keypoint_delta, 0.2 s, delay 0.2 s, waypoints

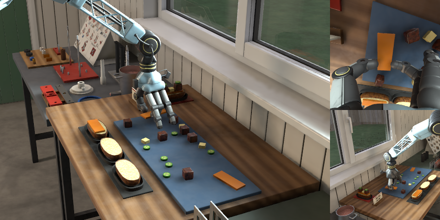R -56 755 1617, 2 100 -2, 60 -3 -80, 30, tips 0 -29 158, 30 108 170, 0 24 160, -30 107 170. Base. Camera 800, 0 42 91, 100 0 0

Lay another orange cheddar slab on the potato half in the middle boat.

R460470420499500477501500523t500504499i500494503m500494498r500489506 B500500500
